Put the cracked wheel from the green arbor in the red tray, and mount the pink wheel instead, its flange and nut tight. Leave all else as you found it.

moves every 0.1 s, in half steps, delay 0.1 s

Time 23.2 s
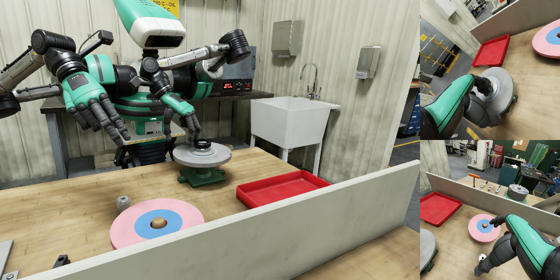C519 R455539377538591519545500411096t515488623i524605624m506606625r490540567l478539559e355533421 L485559424501600500405501532054t515492625i524419625m506425623r490460566l479461560e526494483

L553506467m502485502
L565506492m501483502
L559504520m500484502e543494532
L540500542e537488534
L524496550m498503500
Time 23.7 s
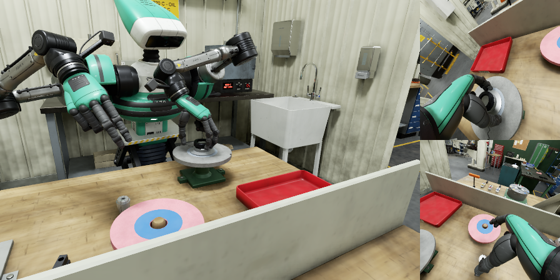C519 R456539377537591519546500411096t515488623i524605624m506606625r490540567l478539559e356533421 L498559424500600500406500533065t515492625i524415626m508407626r490460566l479461560e534494489

L514498550m498507500
L494498548
L473500547m500504500
L455498533i500506500
L441498508i500508500
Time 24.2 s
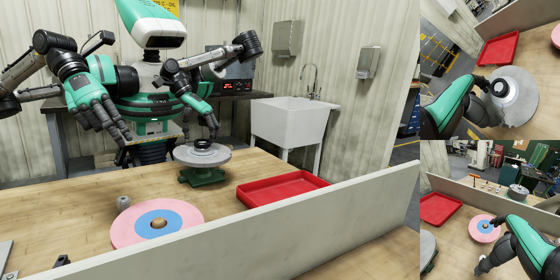C519 R456539377537591519546500411096t515488623i524605624m506606625r490540567l478539559e355533421 L495559436500600500405500532065t515492625i522409625m506415626r490460566l479461560e537492492

L443498479i502510500
L454500455i503508500e456500466
L470502439i504501500
L485502438i504496501
L509504440i502496501m502492501
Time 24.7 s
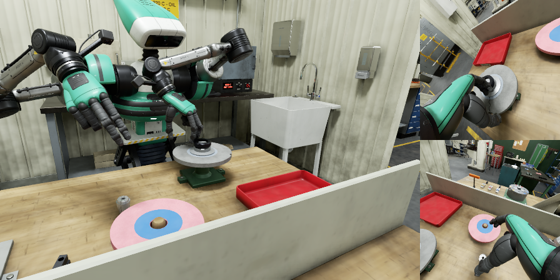C519 R455539377538591519546500411096t515488623i524605624m506606625r490540567l478539559e355533421 L484558427501600500405501532055t515492625i523420625m505424624r490460566l479461560e526493484

L532506444i501496500m502488501
L551506465i499497500m501485502
L563506494m500483502
L557504521m499486502
L540500542m498494501e537488534
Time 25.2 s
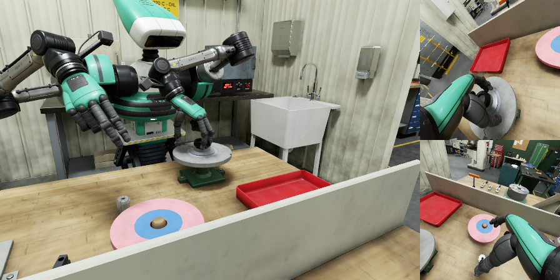C519 R456540377538591519546500411096t515488623i524605624m506606625r490540567l478539559e355533421 L496559421500600500406500533064t515492625i524415626m507409626r490460566l479461560e532495487

L528496529m499503500
L522498506m499507500
L516500495m500507499
hold
hold
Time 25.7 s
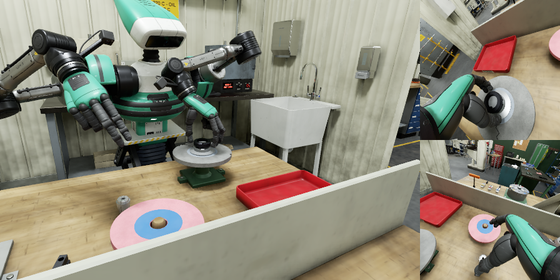C519 R455539377538591519546500411096t515488623i524605624m506606625r490540567l478539559e355533421 L501559424500600500405500533062t515492625i524415626m507415625r490460566l479461560e536493491

L500498500
hold
L491500502
L481500508
L484498522
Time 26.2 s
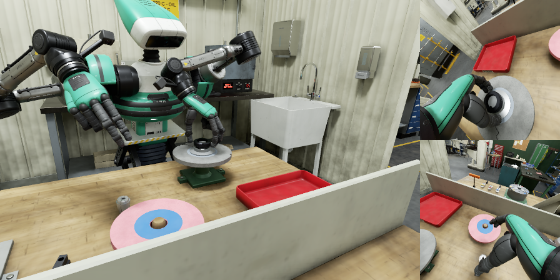C519 R456539377538591519546500411096t515488623i524605624m506606625r490540567l478539559e355533421 L499559425500600500405500533062t515492625i524415626m507415625r490460566l479461560e535493490

L500498538
L495500549
L477498551i499505500
L455498533i499507500
L441498506i500509500
